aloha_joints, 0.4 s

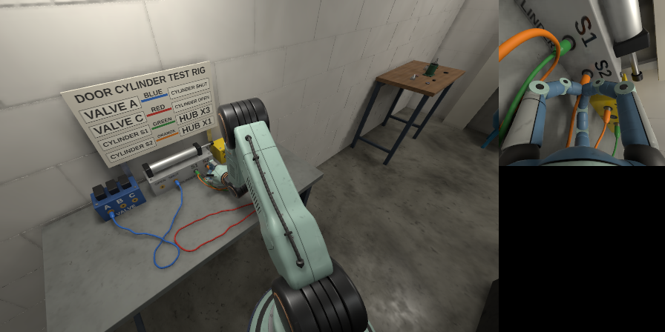R joints 33 53 111 -21 -60 67, 578 -308 41, 91 -24 -35, -5 -88 47, 0, tips 0 -7 133, 5 4 132, -8 6 133. Torso joints 305. Base. Camera 17 144 703, 44 -59 -68, -80 -59 0
[0.577, 0.929, 1.932, -0.366, -1.042, 1.172, 0.00, 0.000, -0.007, 0.133, 0.005, 0.004, 0.132, -0.008, 0.006, 0.133, 0.305, 0.000, 0.000, 0.000]

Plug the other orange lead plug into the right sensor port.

[0.569, 0.940, 1.897, -0.362, -1.019, 1.178, 0.00, 0.000, -0.002, 0.130, 0.002, 0.001, 0.130, -0.002, 0.000, 0.129, 0.305, 0.000, 0.000, 0.000]
